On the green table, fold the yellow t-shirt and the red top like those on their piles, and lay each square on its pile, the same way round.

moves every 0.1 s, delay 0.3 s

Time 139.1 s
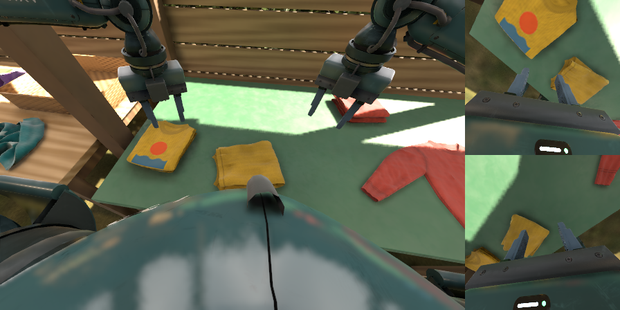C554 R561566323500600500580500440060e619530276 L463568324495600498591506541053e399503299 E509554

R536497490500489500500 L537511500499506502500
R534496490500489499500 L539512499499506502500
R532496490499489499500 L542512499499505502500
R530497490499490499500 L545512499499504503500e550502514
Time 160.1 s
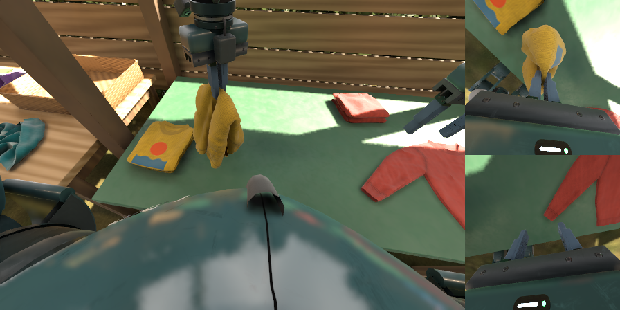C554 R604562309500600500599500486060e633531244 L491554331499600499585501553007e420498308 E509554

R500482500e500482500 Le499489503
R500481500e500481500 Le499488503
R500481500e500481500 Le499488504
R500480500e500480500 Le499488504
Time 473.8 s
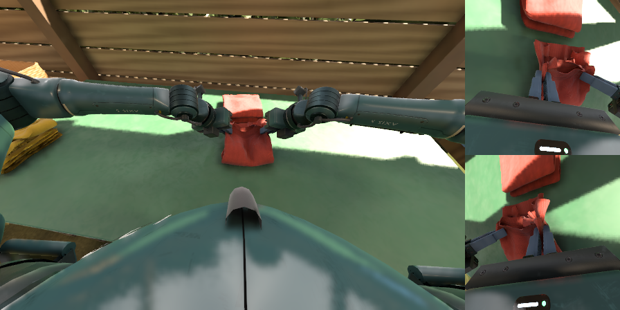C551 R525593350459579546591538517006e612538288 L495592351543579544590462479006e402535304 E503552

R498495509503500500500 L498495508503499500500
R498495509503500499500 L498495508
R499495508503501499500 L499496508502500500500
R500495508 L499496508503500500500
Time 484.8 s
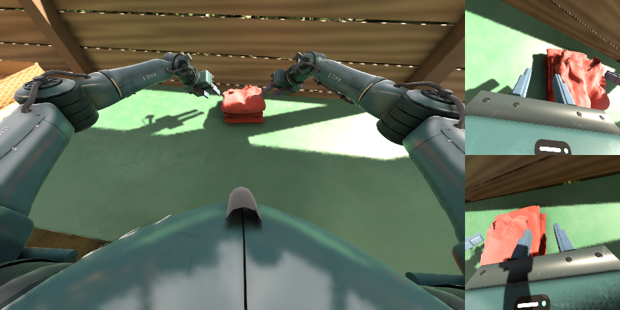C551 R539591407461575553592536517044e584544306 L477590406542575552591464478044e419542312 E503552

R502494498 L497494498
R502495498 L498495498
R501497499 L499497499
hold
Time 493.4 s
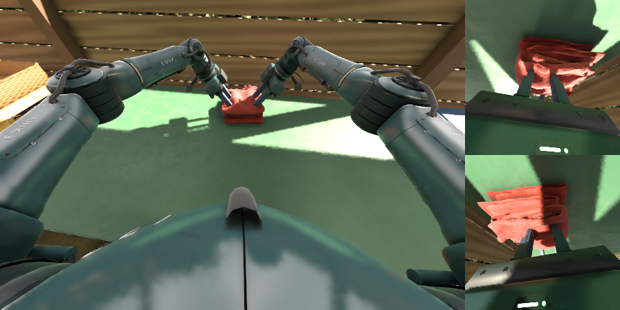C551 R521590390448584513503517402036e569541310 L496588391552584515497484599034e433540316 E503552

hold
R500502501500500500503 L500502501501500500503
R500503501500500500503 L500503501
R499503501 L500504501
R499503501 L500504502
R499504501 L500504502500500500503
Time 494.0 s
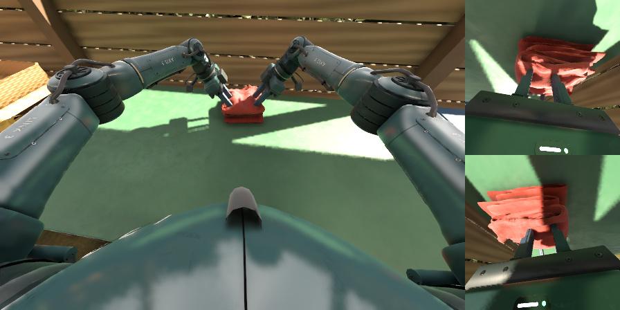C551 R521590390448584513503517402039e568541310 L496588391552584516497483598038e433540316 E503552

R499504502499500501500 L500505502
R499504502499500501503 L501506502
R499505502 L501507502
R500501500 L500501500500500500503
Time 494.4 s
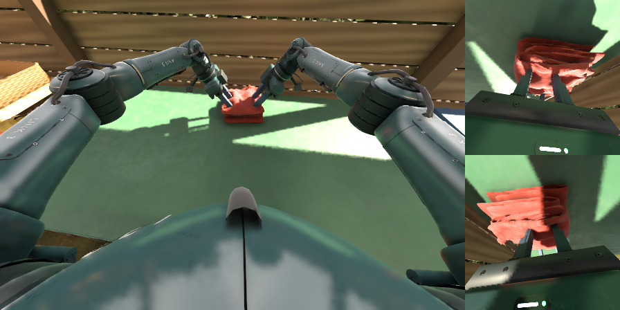C551 R521591390448584513503517402039e566541310 L496589391552584516497483598040e434540316 E503552

R500500500
hold
hold
hold
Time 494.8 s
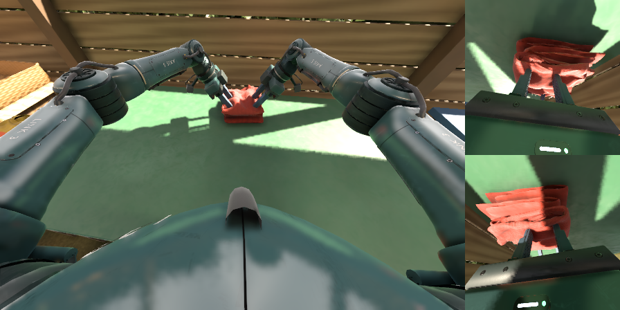C551 R521591390447584512503516401042e566541310 L496589391552584516497483599043e434540316 E503552

hold
R500498500500500500503 L500500499
R500495500 L499496499
R501493499 L499494500
R502491499501500500497 L498492500
R503490499 L497490499
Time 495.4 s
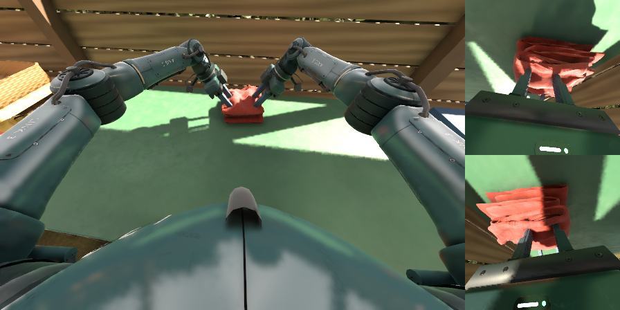C551 R521590390447584512503516401045e567541310 L496588391552584516497483599043e433540316 E503552

R503489498500500500500 L497489499
R504488499 L496489500
R504488499 L496488500
R505488499501500499500 L494487499501499502500
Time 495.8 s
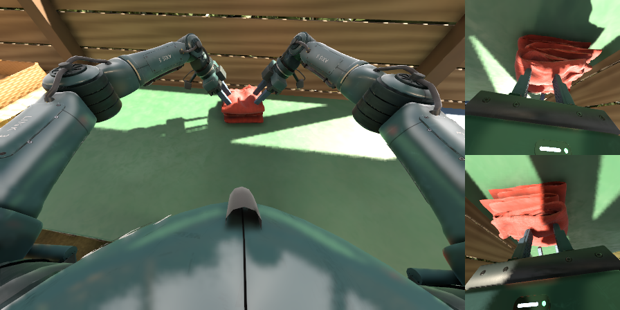C551 R522586390447584513503517402042e570539310 L495584391552584516497483598043e432538315 E503552

R506487499502501497503 L493488499502499503500
R508487499502501496500 L492489499502499504500
R508488499502501497500 L492489498502499504500
R509490499502501497500 L491489498502499503500
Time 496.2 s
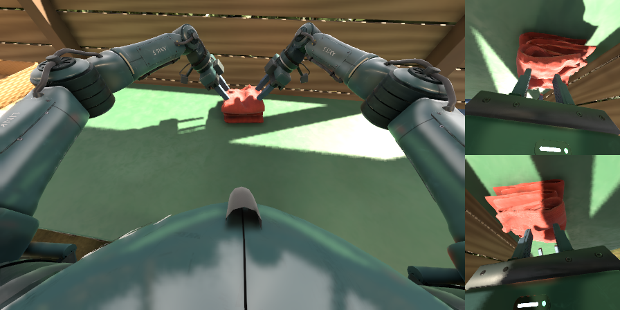C551 R524580389449585514503518402043e574536309 L492579390550585518497481598043e429534315 E503552

R509490498503500497500 L490490498502500503500
R509490498502500497500 L491492498501500503500
R508492499502501497500 L491493498501499503500
R507493499 L492493498502499503500
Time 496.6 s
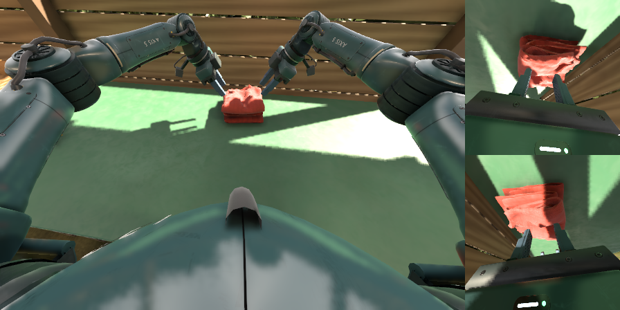C551 R528576389453587517503521402045e579533308 L489574390546587521496478598043e425530314 E503552

R508494499501500498500 L492494499
R508495499501500498500 L493495499501500502500
R506496499501500498500 L494496499501500502500
R503497500 L496497499
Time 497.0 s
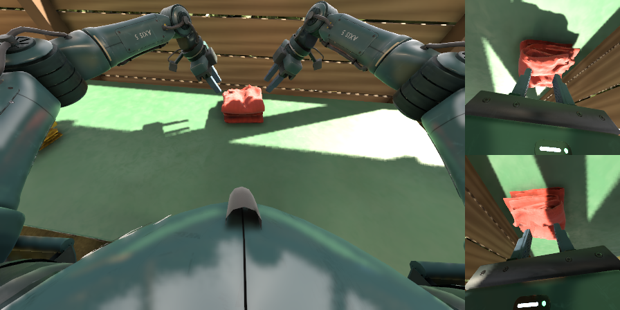C551 R531572388456588520503524403045e582530307 L485571389541588523496476597043e422528313 E503552

hold
R500500500
hold
R500500499 L500500499
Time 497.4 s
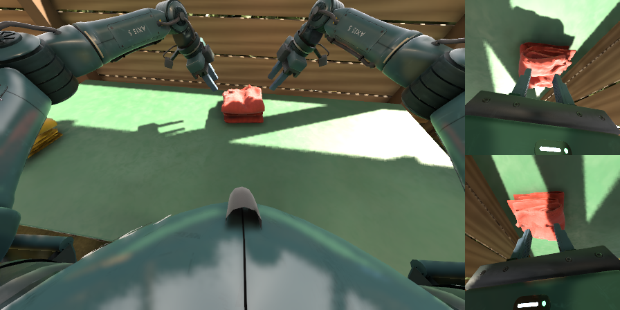C551 R533571388459588521503525403045e583530306 L483569388540588524497475597043e421527312 E503552

R501499494500499499500 L499500494499501501500
R503499488499498499500 L497499489499503501503
R504498485499498498500 L497498486499504502500
R503498484498497498503 L496498486498505502500
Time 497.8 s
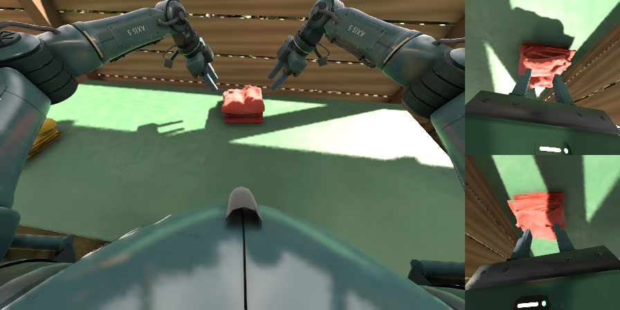C551 R534570387459589521504525403045e584529306 L482570387539589524497476597043e420527312 E503552

R503498482498496498500 L496499484498505502500
R504499481498496498504 L496498483498505502500
R504498479497496498500 L495497481497505502500
R504497477497496498500 L495497479497506502504
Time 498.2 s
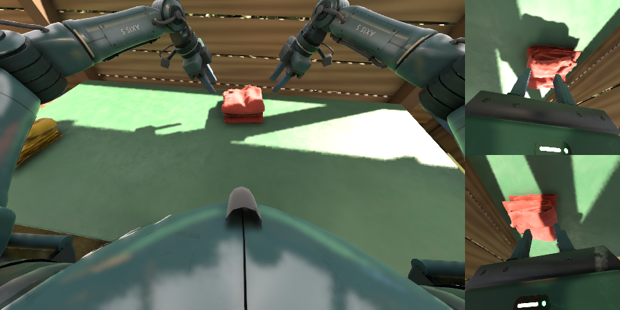C551 R535570381460590518508523403048e590528303 L481569382539590519504477597046e416526310 E503552

R505497475497496497500 L494498477497507503500
R505497473497495497503 L494498475497507503500
R505497472497494497500 L494497475497507503500
R505497471497494497500 L494497474497508503503
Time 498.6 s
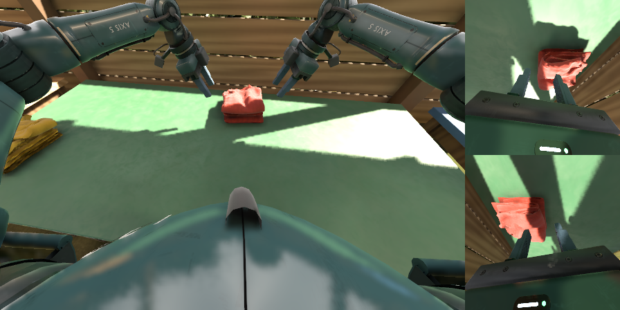C551 R537569371462592512515519403049e597527300 L479568373537592513513481597050e411524308 E503552

R506497471497495497500 L494497474497508503500e491492494
R506497471496495497504e512493490 L493497474496507504500e491494494
R505497472496495497500 L494497474496507504500e491497494
R505497473497495496500 L494498475497507503503e491497494
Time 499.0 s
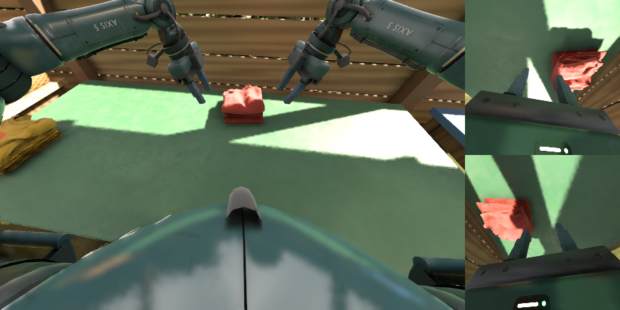C551 R540567357467594505525513404052e603526295 L476567360533594504526487596053e406522305 E503552

R505497474497495497500 L494497477497507503500
R505497476497495497500 L494497479497507502500
R504498478497496498500 L495497480497506502500
R504498480498496498503 L496498482497505502503
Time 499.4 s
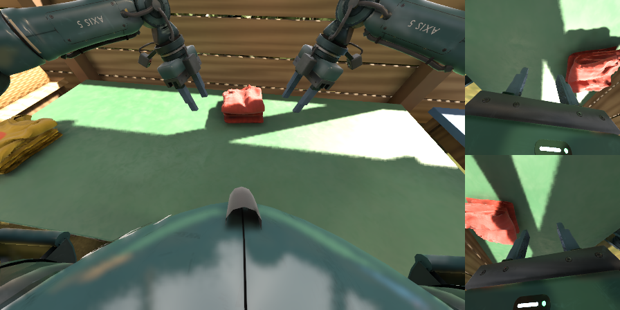C551 R542566345471596498532508406056e608524291 L473566349528596497536493593056e402521303 E503552

R504498482498496498500 L497498484498505502500
R503498484498497498500 L496499485498504502500
R502499485498497498500 L496499486498504502500
R502499486498498498500 L497499488498504502500
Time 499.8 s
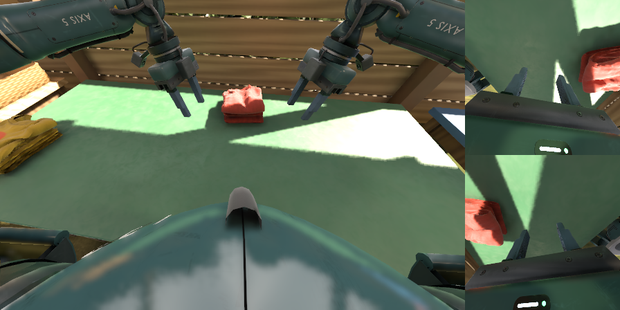C551 R544565337475597494538504408059e611523288 L472565342525596491544497590059e400520301 E503552

R502499492499499499500 L498499493
hold
R500500500
hold
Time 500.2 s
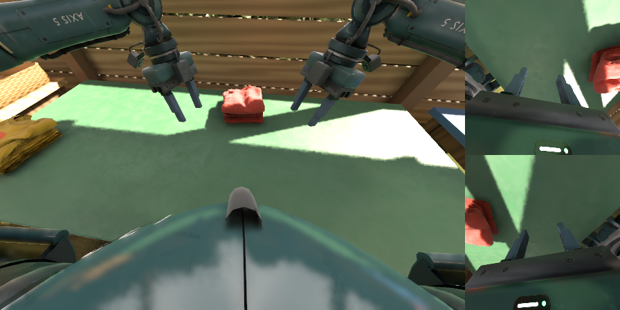C551 R545564331478597491541501409059e613523286 L470564336521597488549500587059e398520300 E503552

E502499
E518493
E547482
E582470
L500500499 E610459
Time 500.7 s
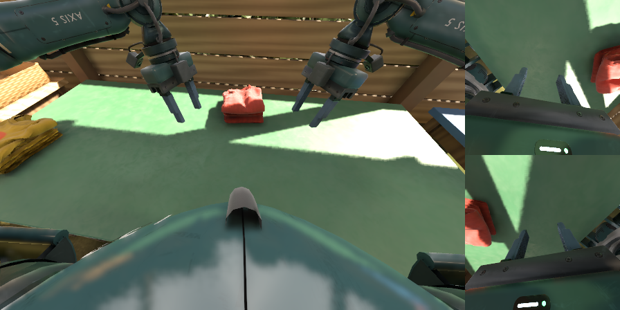C551 R546564330477597491541501409059e613523285 L471564336521597487549500587059e399520301 E503551

E623454
E620455
E601462
E567474
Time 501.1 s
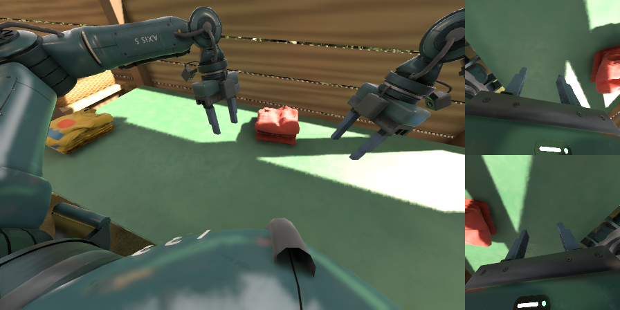C544 R577567307476597499507501400059e625526241 L509567338516597481576500564059e429523330 E523544

hold
hold
hold
hold
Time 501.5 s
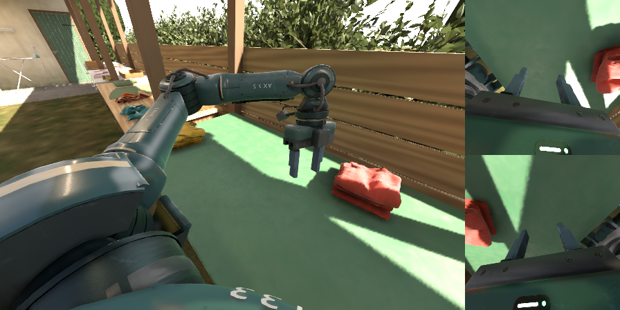C535 R602570268477597509466501406059e619529188 L552570324507597476596500528059e475526348 E547535

hold
hold
hold
hold
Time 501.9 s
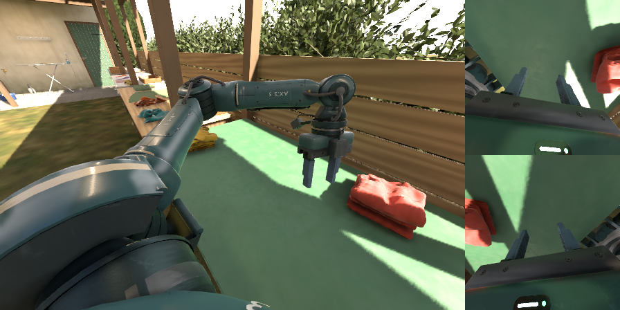C534 R603571265477597509463501407059e618530185 L555571322506597476597500526059e479527348 E549534

hold
hold
hold
hold
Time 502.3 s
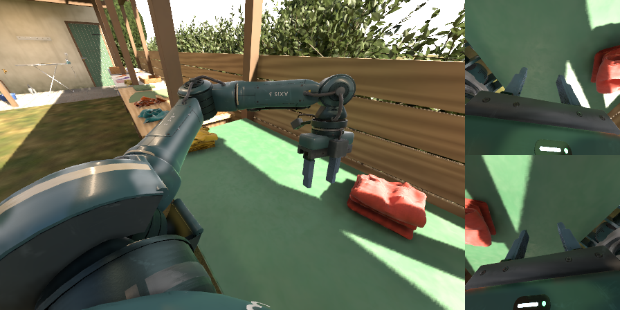C534 R603571265477597509463501407059e618530185 L555571322506597476597500526059e479527349 E549534

hold
hold
hold
hold
